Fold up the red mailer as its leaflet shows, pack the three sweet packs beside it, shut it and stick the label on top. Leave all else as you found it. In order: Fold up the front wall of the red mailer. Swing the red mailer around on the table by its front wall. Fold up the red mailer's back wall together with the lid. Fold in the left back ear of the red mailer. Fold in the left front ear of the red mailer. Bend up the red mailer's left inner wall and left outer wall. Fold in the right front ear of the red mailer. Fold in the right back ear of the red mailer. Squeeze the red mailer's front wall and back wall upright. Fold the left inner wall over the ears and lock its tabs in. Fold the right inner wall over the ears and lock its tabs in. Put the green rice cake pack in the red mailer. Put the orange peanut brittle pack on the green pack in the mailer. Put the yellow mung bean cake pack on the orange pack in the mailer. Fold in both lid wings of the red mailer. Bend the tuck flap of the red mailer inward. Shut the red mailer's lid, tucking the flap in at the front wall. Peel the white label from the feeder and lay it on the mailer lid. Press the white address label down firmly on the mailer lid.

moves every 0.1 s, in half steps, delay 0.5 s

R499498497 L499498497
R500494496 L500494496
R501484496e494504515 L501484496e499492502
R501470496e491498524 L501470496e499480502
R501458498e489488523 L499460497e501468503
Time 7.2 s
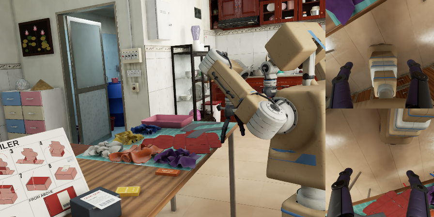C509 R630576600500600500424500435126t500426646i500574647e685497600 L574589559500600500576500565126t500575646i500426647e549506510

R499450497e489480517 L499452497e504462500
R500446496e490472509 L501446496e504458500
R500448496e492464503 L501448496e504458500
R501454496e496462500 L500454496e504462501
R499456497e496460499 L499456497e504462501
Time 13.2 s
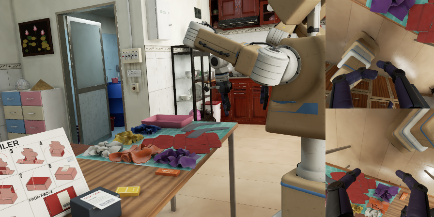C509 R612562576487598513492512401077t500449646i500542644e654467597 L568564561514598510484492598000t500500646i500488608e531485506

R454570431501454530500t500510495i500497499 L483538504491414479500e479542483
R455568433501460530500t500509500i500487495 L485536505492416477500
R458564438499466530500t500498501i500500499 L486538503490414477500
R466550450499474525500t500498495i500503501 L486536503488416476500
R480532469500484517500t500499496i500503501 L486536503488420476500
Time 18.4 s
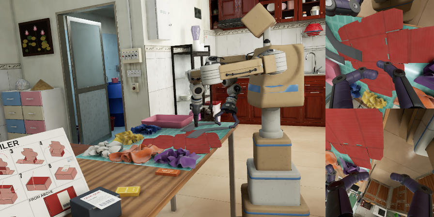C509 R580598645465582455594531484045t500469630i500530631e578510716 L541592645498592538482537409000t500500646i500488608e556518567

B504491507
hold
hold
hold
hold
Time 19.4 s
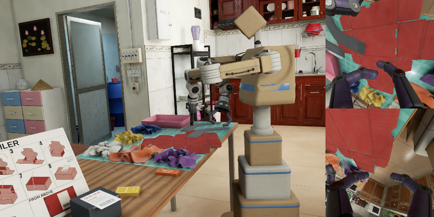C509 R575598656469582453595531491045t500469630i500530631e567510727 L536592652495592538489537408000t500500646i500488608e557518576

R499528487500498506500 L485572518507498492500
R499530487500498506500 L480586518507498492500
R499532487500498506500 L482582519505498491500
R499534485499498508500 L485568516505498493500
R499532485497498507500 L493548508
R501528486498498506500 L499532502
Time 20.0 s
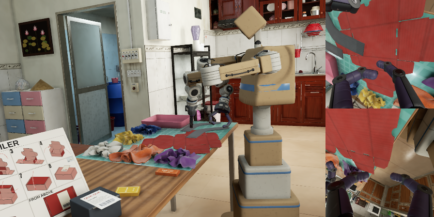C509 R575600655468582453594532492045t500469630i500530631e568513726 L535597654497592539490539408000t500500646i500488608e557521578

R501526487500498506500e506534502 L502526501
R500524489e508538507 L502522501
R500514496499500504500e505524508 L504514500
Re502508507
R502498501 L505506504500500500500t500506504
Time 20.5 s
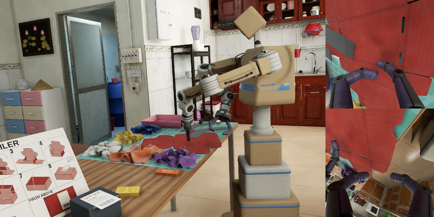C509 R574609650464580452592538493045t500469630i500530631e569523723 L531616658504590543494544410000t500500646i500488608e558533586

Lt500508504
Lt500509505
Lt500510505
R501502503499500502500 Lt500511506
R502524501501500509500e510536508 Lt500512506
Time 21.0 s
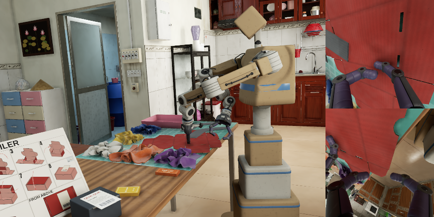C509 R573615648461578451591541494045t500469630i500530631e570530724 L530620657503590544494544410000t500494642i500488608e559535587

R498544499501500515500e518558509 Lt500512507
R486542503501500515500e515546510 Lt500513507
R473524504500500511500e509524516 Lt500514507
R471502504499500502500e503512525 Lt500515508
R474482505500500496500e497496529 Lt500516508
R479466509501500492500 Lt500517508
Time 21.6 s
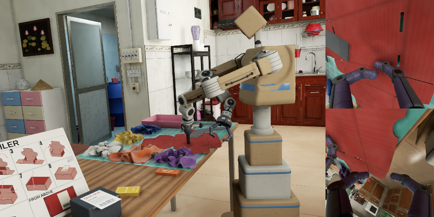C509 R573620648457576451589546494045t500469630i500530631e572537725 L530620657503590544494544410000t500495643i500488608e559535587

R483458517502502488500 Lt500518508
R484460537508504486500 Lt500519508
R483464555514506486500i500495498 Lt500520509
R479468565517508485500i500495497 Lt500521509
R478470569518508481500i500494497 Lt500522509
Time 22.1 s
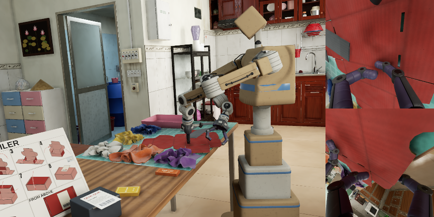C509 R566621649456576452588547494046t500469630i500532631e573540729 L530620658503590544494544411000t500496644i500488608e559535587

R474476567519508479500i500493496 Lt500523510
R470478566519506479500i500492496e489446522 Lt500524510
R467482562516504481500i500492496 Lt500525510
R463486556514504480500i500492497
R456494536510502480500i500491497 Lt500527511
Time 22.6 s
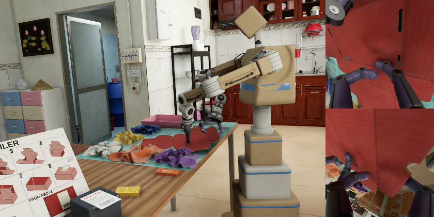C509 R561612662465586462594535494049t500469630i500534632e570529738 L530619658503589545494545411000t500495644i500488608e559534587

R449500516504502480500 Lt500528511
R447508505501500481500i500490497 Lt500529511
R445514502500500483500i500489497 Lt500530511
R452520501498502489500 Lt500531511
R460518497498502495500t500507500i500489499 Lt500531511
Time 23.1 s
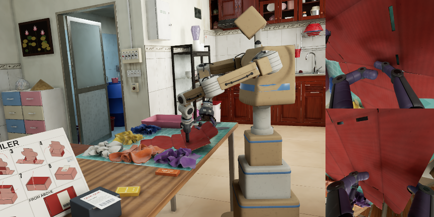C509 R554610676479594474598520494048t500469630i500534631e569521743 L529619658502589545494545411000t500494643i500488608e559534587

R481500493i500490500 Lt500532510
R506482490t500506500i500489500
R522474487500504506500t500505500i500488500 Lt500531509
R530474488500504511500t500505500i500490500
R537476493499502513500t500506500
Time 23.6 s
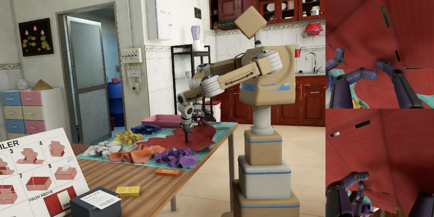C509 R545615679493597475600505495057t500469630i500543631e569522740 L528618658501589545494545411000t500498645i500488608e559534587

R540482496500502511500i500494500 Lt500531509
R540488496500502511500t500501500i500495500
R541492494501500513500
R542498497501500513500t500498500i500497500
R542502497501500513500t500498500e499504487 L514516492
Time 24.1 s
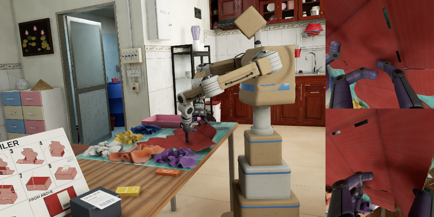C509 R550611677486596475599512494043t500480630i500539634e569521743 L529618658502589545494545411000t500499645i500488608e559534587

R540506496501500513500t500495499i500494499 L505494493t500527508
R536508497501500513500t500498499i500490498 L491474495497500503500
R525506497t500502498i500486497 L463470496496498516500t500523506
R513504499t500504498i500488497 L435472501497498529500t500517503
R509500499501500496500i500493498 L411482504498498544500t500507501
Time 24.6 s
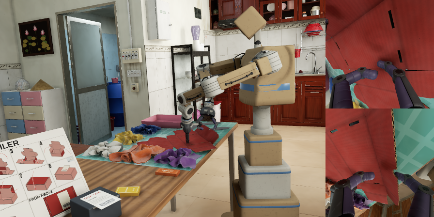C509 R560611677475594475597525494041t500480630i500538635e569522742 L529618659502589545494545411000t500502647i500488608e559534587

R506498500500500494500t500499502i500492498 L399490506498498555500t500485497e499498508
R504496500i500493499 L400496504497498557500t500477495
R506496500t500500502i500494499 L406500504497498552500t500478494
R517498500t500502500i500494499 L439516502497498535500t500485495
R524498499t500504500i500494500 L471526502498498521500t500490496
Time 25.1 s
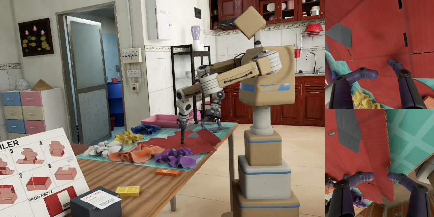C509 R565612676470592476595530494026t500481628i500523632e569524739 L516613658485589543486541410025t500530655i500488608e558531587

R518498498t500504500i500495500 L491532501
Rt500504500i500495500 L500530500
Rt500504500i500495500 L502516501
Rt500504500i500495500 L506508500
Rt500504500i500495500 Lt500503502
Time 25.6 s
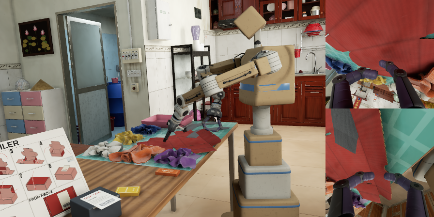C509 R567612676472593476596528494018t500481630i500515631e569524739 L496615659455579541474532409000t500504648i500488608e558533591

Rt500504500i500495500 Lt500504502
Rt500504500
Rt500504500 Lt500505503
Rt500504500 Lt500506503
R501498503t500500499i500498498
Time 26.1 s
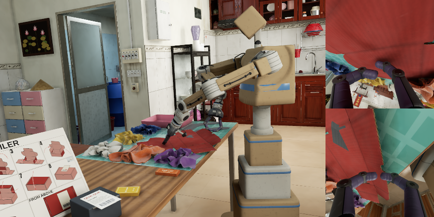C509 R568612676472593476596528494004t500487630i500508631e569524738 L494619659452578540474531409000t500497645i500488608e560538593

Rt500502498i500495497 Lt500507504
hold
Ri500496498 Lt500507504
Lt500508504
R501498503500498500500t500499500i500500499 L513490501
R499498508500492500500t500490501i500511500 L521466502501500498500
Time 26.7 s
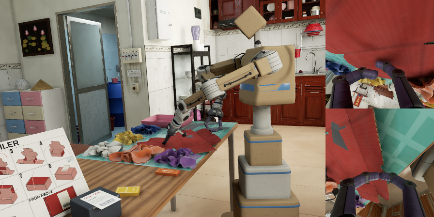C509 R568612676472593476596528494000t500491630i500505631e569525738 L494619659452578541474531409000t500498645i500488608e560538593

R499498513499488497500t500481500i500523500 L541456499500494489500t500506503
R501498513499486497500t500480501i500524500 L570462497501488475500t500498499e491470475
R499498514501486498500 L594478496502482462500t500495498e494478483
R499498514501486498500 L607492495503478454500t500495497e498492489
R497498514501486498500t500498500 L611502492504478452500t500497498e501502492
R499500514499486497500 L604508491503480454500
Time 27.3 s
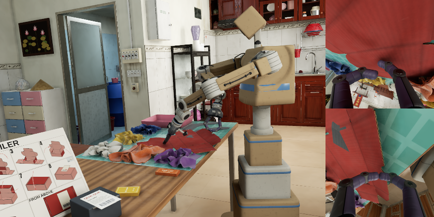C509 R568612677472593475596527496001t500489630i500506630e569524740 L496617660452578541474531409000t500504648i500488608e559536591

R499500514498488499500t500500499 L578516494500484466500
R499500514500488500500 L545530496499492480500
R498514510501490498500 L520536499499498491500
R497540503501496496500 L507536498
R496540499501500496500 L503526499
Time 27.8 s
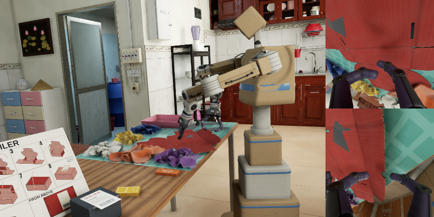C509 R567613681478594472596525510045t500469631i500530631e571523749 L523613658476590536503538408000t500500646i500488608e559533584

R498518499 L504518500t500503503
Lt500506504
R501498503 Lt500508506
hold
R492500499 Lt500511507
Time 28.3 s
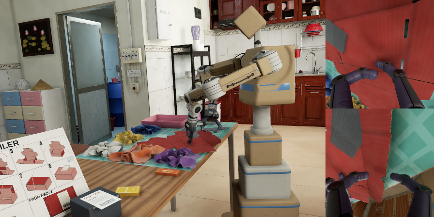C509 R566618683483594471596523517045t500469630i500530631e573527752 L531620657485592535513537408000t500494642i500488608e560537585

R475504497500498500500 Lt500512508
R467500496499498504500 Lt500513508
R467486496497500514500 Lt500515509
R473472498495500517500 Lt500516509
R478462496496500516500e497478507 Lt500517509
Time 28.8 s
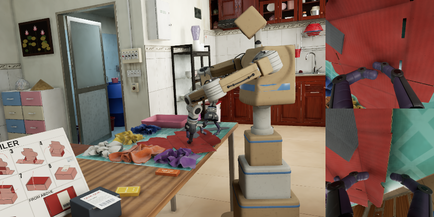C509 R566620683483594471596523517045t500469630i500530631e573528752 L531621657485592536513537408000t500491640i500488608e560538584

R474458494e493468497 L504512501t500518510
R464460493502500494500 Lt500519510
R458468492504500484500i500496499 Lt500521510
R451476489504502480500i500494498 Lt500522510
R449486487504502478500i500492498 Lt500523510
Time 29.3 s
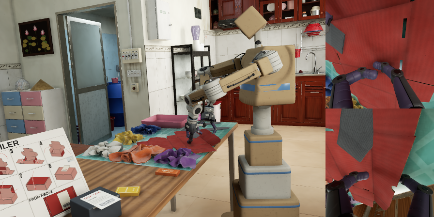C509 R558618682477592469594530518046t500469630i500532631e573527752 L531621657485592536513538408000t500492642i500488608e560538584

R449494489504500480500i500491498 Lt500524510
R447504488504500480500i500491497 Lt500525510
R451514489503500482500i500490497 Lt500526511
R457520490501502486500i500490497 Lt500527511
R462522492501502492500i500490497 Lt500528511
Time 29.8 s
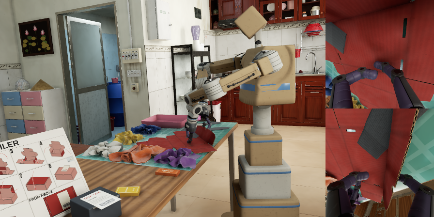C509 R548610680483594471596523518050t500469630i500536632e570518747 L530620657485592536513538408000t500494643i500488608e560537585

Rt500503500i500498500
R504496501i500498501 Lt500528510
R522488504500500504500t500507500i500497501
R534486507499500508500i500498501
R539484509498500512500 Lt500529510
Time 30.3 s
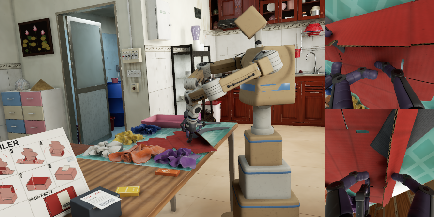C509 R536613678499596473598506518047t500469630i500532630e568521732 L530620658485592536513538409000t500496645i500488608e560537585

R541484510497500514500t500502500
R540490507498500512500t500502500 Lt500530509
R541494505498500512500
R540498507498500512500t500497499i500497499 L503508493t500531509
R540502507498500512500t500499499i500493498 L495484492t500532510
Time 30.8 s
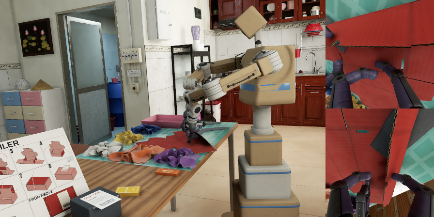C509 R539612678496596473598509518041t500476630i500533630e569519740 L530620658485592537513539409000t500496645i500488608e560537585

R540506507498500512500t500502498i500490497 L473470487495500507500
R541510505498500512500t500505498i500489497e506510517 L444470485495500519500t500522505
R533510504498498510500t500501501i500498501e505508510 L419480483494498532500t500517502
R518504503t500500502i500497503e504510506 L400486482492498542500t500502500
R510502502500500500500t500500502i500498503e502506501 L387488482490500548500t500480496
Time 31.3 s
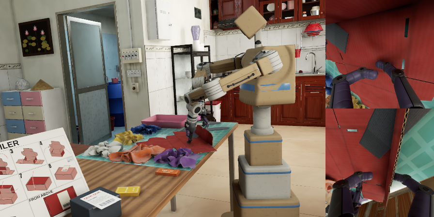C509 R549610681484594471596521517039t500476630i500532630e571520749 L530619658485592536513538408000t500503647i500488608e560536585

R508498501501500498500t500502501i500496501 L388492484489500549500t500473494
R506496500501500498500t500503500i500495500 L408500488492500542500t500478493
R503498499501500498500t500504500i500495500 L440516489495500528500t500488495
Ri500495500 L470528495498500516500t500494497
R502498501t500503500i500495500 L491534496501498509500t500497499
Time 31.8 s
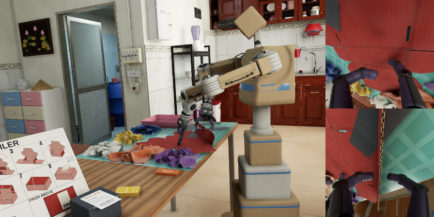C509 R556612682477592469594529518028t500478630i500523630e572522752 L509613654463588531504535406023t500528654i500488608e558533586

Rt500503500i500495500 L500526500
Rt500503500i500495500 L503512499
Rt500504500i500495500 Lt500502501
Rt500504500i500495500
Rt500504500i500495500 Lt500504502
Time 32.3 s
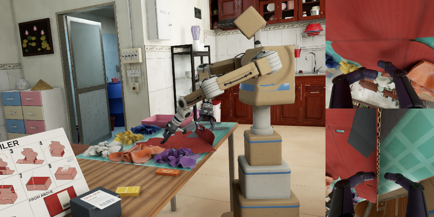C509 R557612682479593470595528518017t500483630i500516631e572522752 L491617652442577527496530405000t500501646i500488608e560538591

Rt500504500i500495500
Rt500504500i500495500 Lt500505503
Rt500500499i500498499
R504498500500502500500t500502497i500495496 L506502502500502500500t500506503e498496510
R507498498500504500500t500505495i500491493 L506504507498504499500t500506503
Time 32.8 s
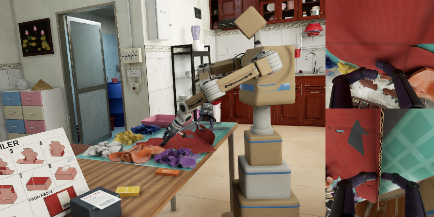C509 R557612682479593470595528518005t500488631i500509631e572522752 L491619651441576527496531405000t500497644i500488608e560539591

R512498496500506500500i500491494 L508504514498508499500t500507504
R519496496500510500500t500507496 L511504521501510498500
R523498496500512500500i500491495 L513504527501514498500t500507504
R527498496500514500500 L515504532498516499500
R530498495500516500500 L517504534498518499500t500507504
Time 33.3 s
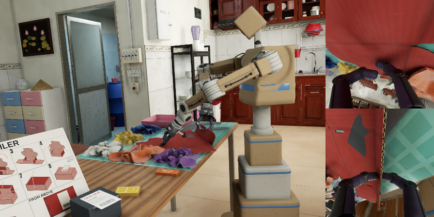C509 R557612682478593470595528517000t500489630i500506630e572522751 L491619652440575528495531405000t500498645i500488608e560538592

R530498495500518500500 L518506537501518498500
R529498492500518500500 L520506538501518498500t500508504
R528498494501518498500 L520506536498518499500
R526498493501516498500 L521506534498516499500
R523498496500514500500 L520506531500514500500
